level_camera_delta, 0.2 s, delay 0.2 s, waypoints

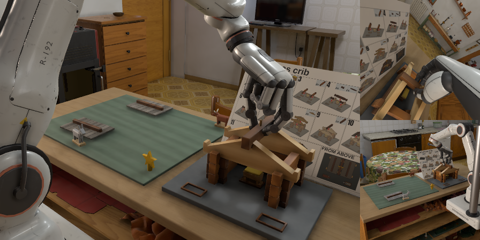R 204 330 748, -9 99 -12, 81 0 -59, 15, tips 21 46 177, 34 83 178, 9 83 178, -15 61 79, -31 60 73. Base. Camera 502, 0 39 92, 100 -1 0

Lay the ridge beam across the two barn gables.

R500509500500500500486t500501500i500500500m500500500r500501500l501500500 B500500500
